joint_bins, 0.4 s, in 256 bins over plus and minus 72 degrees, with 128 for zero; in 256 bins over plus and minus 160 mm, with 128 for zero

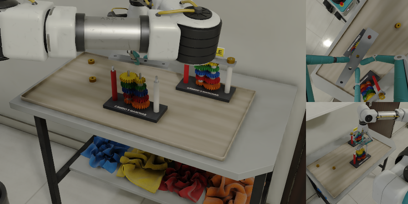R joints 87 60 -79 126 89 -96 51, 503 -240 171, 0 0 -100, 97 25 0, 28, tips 0 -29 167, 13 9 166, -13 9 167. Torso joints 289. Base. Camera -379 -822 739, 71 43 -55, 52 -85 0

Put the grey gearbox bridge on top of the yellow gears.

125 126 126 128 124 130 140 19 128 128 128 128 128 128 128 128 128 128 128 128 128
